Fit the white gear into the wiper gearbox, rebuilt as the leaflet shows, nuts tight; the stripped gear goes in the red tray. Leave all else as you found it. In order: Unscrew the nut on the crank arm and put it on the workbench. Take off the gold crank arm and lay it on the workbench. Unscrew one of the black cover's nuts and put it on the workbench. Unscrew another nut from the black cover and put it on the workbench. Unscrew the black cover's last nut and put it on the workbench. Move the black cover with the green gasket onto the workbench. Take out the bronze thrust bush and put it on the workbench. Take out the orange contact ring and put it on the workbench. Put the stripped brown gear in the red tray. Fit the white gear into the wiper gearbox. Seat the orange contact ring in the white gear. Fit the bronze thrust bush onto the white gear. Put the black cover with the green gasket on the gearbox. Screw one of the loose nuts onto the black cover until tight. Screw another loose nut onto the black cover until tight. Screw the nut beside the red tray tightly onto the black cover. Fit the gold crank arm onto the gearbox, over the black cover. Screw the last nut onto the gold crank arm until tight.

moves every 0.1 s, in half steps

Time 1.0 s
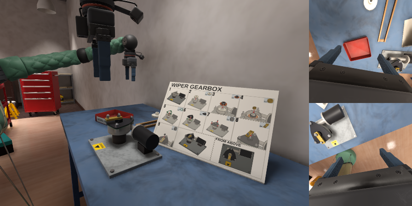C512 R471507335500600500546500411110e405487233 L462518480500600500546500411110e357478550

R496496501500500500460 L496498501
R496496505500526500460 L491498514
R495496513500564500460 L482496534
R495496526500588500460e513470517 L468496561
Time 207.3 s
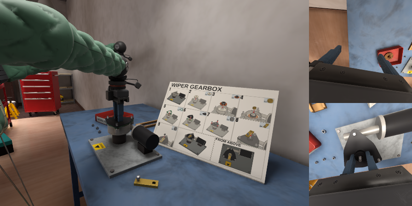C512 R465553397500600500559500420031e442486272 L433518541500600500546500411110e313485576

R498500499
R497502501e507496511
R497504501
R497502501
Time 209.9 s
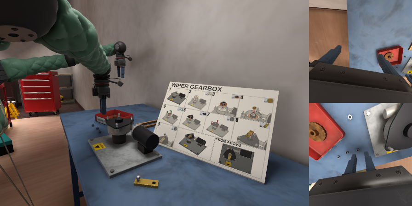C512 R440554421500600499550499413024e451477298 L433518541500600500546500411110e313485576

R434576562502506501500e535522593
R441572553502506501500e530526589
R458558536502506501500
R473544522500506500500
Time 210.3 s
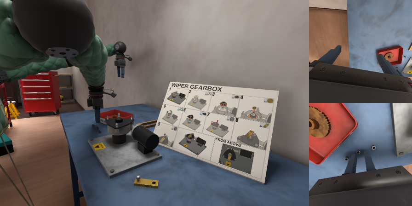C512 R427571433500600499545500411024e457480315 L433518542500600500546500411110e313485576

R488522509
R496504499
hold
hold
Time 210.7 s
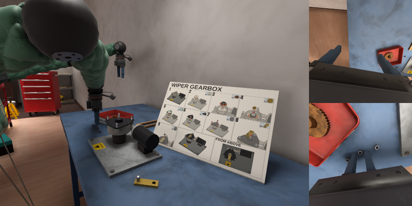C512 R426573434500600499544499410024e458482318 L433518541500600500546500411110e313485576

hold
hold
R501498498
R501498496
hold
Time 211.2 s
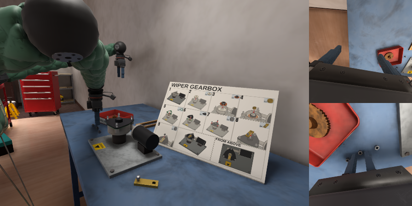C512 R427573434500600499544499410024e458482317 L433518542500600500546500411110e313485576

hold
hold
R497516497502502501500
R496532499
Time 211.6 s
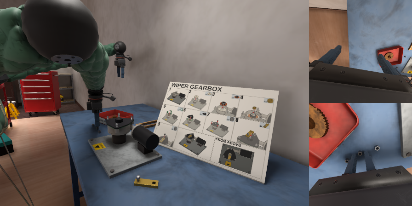C512 R426576434500600500544500410024e458483317 L433518541500600500546500411110e313485576

R497530497500502500500
R499518497
R498510499e504506514
hold
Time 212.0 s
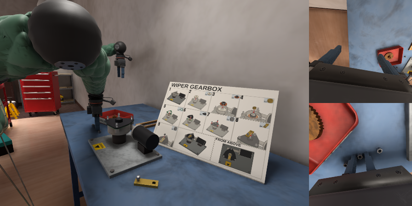C512 R426580434500600500543500410024e459486319 L433518541500600500546500411110e313485576

hold
R499498496500500500484
hold
hold
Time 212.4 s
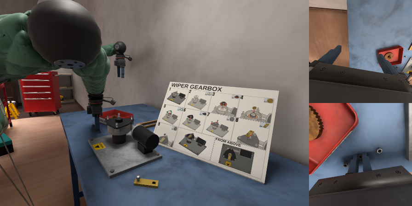C512 R427580434500600500543500410012e459485319 L433518541500600500546500411110e313485576

hold
hold
R498496499500500500495
hold
R499498497
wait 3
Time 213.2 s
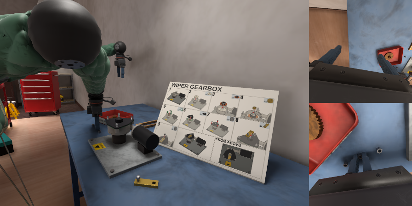C512 R426580434500600500543500410012e459485319 L433518541500600500546500411110e313485576

R499478497501498498500
R503456497501496498500
R517438489500488500500
R533426478500480500500
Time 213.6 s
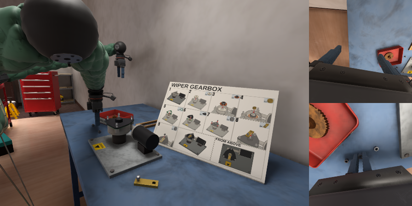C512 R428572433501600500547500412012e458482316 L433518542500600500546500411110e313485576

R554422466500476500500e483482447
R570424459500476500500e480482438
R578422453499476502500e480488438
R581426452500476500500e481494447
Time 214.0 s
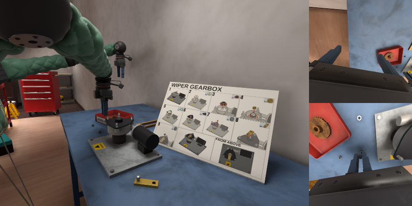C512 R442556425500600500562500422012e453477301 L433518541500600500546500411110e313485576

R585440451500476500500e483502452
R580460454498476499500e488510462
R582478455498476499500e492516468
R582490453501476498500e494522470
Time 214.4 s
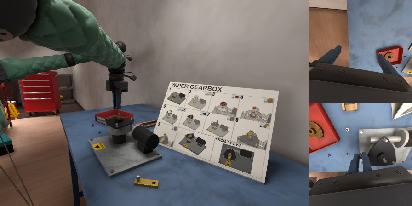C512 R461547415499600500576500435012e449478289 L433518541500600500546500411110e313485576

R577498457501478498500e495520477
R567500460501476498500e497518484
R546502472498478499500
R530504481498480499500
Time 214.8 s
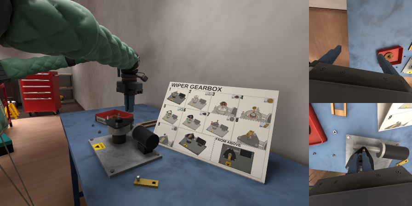C512 R475547406500600500586500449012e447482283 L433518541500600500546500411110e313485576

R513510492
R503512499501496498500
hold
hold
